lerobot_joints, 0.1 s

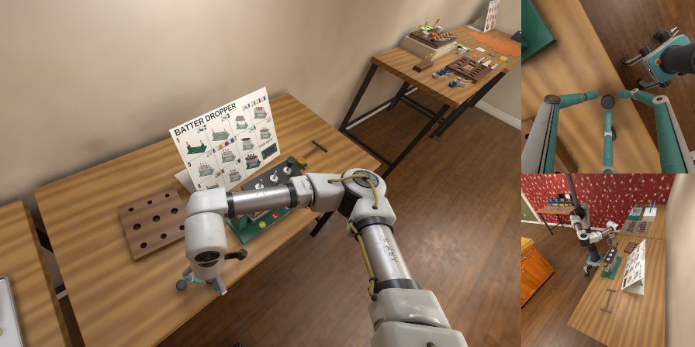R joints 75 57 -84 113 -101 87 123, 427 -197 885, 0 0 -100, -39 92 0, 42, tips 0 -27 199, 23 13 199, -24 14 199. Torso joints 379. Base. Camera 266 -92 1627, 34 -53 -78, -73 -67 13
{"j1.pos": 74.9, "j2.pos": 56.8, "j3.pos": -83.6, "j4.pos": 113.2, "j5.pos": -101.5, "j6.pos": 86.9, "j7.pos": 123.1, "grip.pos": 24, "thumb_x.pos": 0.0, "thumb_y.pos": -27.4, "thumb_z.pos": 199.5, "index_x.pos": 23.3, "index_y.pos": 13.2, "index_z.pos": 199.1, "middle_x.pos": -23.9, "middle_y.pos": 14.1, "middle_z.pos": 199.2, "t1.pos": 379.0, "forward.pos": 0.0, "left.pos": 0.0, "turn_left.pos": 0.0}

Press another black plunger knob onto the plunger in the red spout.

{"j1.pos": 74.9, "j2.pos": 56.8, "j3.pos": -83.6, "j4.pos": 113.2, "j5.pos": -101.5, "j6.pos": 86.9, "j7.pos": 123.1, "grip.pos": 17, "thumb_x.pos": 0.0, "thumb_y.pos": -18.9, "thumb_z.pos": 199.5, "index_x.pos": 16.8, "index_y.pos": 9.7, "index_z.pos": 199.1, "middle_x.pos": -17.4, "middle_y.pos": 10.1, "middle_z.pos": 199.2, "t1.pos": 379.0, "forward.pos": 0.0, "left.pos": 0.0, "turn_left.pos": 0.0}
